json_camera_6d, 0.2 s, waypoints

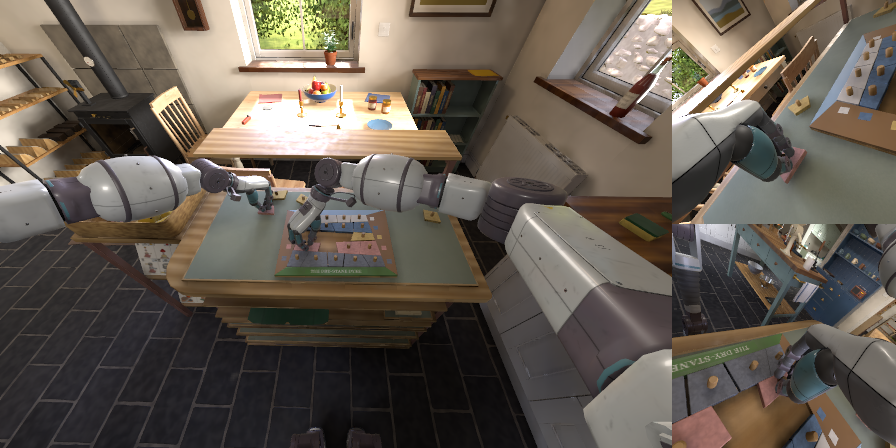R -98 63 761, -2 68 73, -83 40 -39, 0, tips 22 48 154, 34 70 155, 9 66 154. L -278 -71 876, 4 62 79, -57 66 -49, 0, tips 21 -47 153, 33 -65 155, 9 -69 154. Base. Head 0 49. Camera 661, 0 -66 -75
{"right": {"position": [-0.098, 0.063, 0.761], "rotation": [0.557, 0.615, -0.559, -0.831, 0.400, -0.388], "gripper": 0.000, "thumb": [0.022, 0.048, 0.154], "index": [0.034, 0.070, 0.155], "middle": [0.009, 0.066, 0.154]}, "left": {"position": [-0.278, -0.071, 0.876], "rotation": [0.818, 0.430, -0.382, -0.574, 0.659, -0.486], "gripper": 0.000, "thumb": [0.021, -0.047, 0.153], "index": [0.033, -0.065, 0.155], "middle": [0.009, -0.069, 0.154]}, "base": [0.000, 0.000, 0.000], "head": [0.002, 0.850]}

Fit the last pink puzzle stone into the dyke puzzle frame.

{"right": {"position": [-0.097, 0.063, 0.762], "rotation": [0.555, 0.617, -0.557, -0.832, 0.396, -0.389], "gripper": 0.002, "thumb": [0.022, 0.048, 0.154], "index": [0.034, 0.071, 0.155], "middle": [0.009, 0.067, 0.154]}, "left": {"position": [-0.273, -0.084, 0.856], "rotation": [0.818, 0.431, -0.382, -0.574, 0.660, -0.486], "gripper": 0.000, "thumb": [0.022, -0.053, 0.151], "index": [0.033, -0.063, 0.154], "middle": [0.009, -0.066, 0.153]}, "base": [0.000, 0.000, 0.000], "head": [0.001, 0.848]}
